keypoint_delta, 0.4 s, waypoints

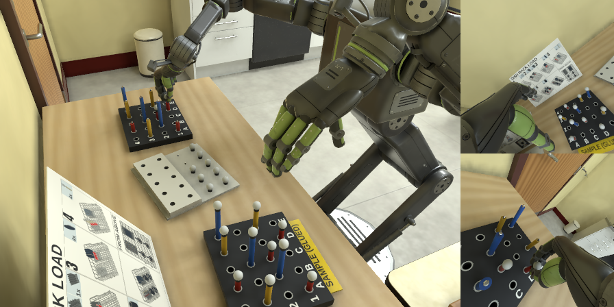R -216 608 1094, 1 100 0, -68 1 73, 4, tips 15 36 124, 24 55 125, 6 55 125, -10 43 56, -22 42 51. L 109 318 420, 0 100 0, 93 0 38, 96, tips 15 12 123, 21 -106 124, 4 -106 125, -13 -107 122, -28 -104 102. Base. Camera 678, 0 61 79, 100 0 0

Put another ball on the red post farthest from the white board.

R501505501496500502502500496t500507498i499497499m500497499r500500500l500500500 L500500500 B500500500
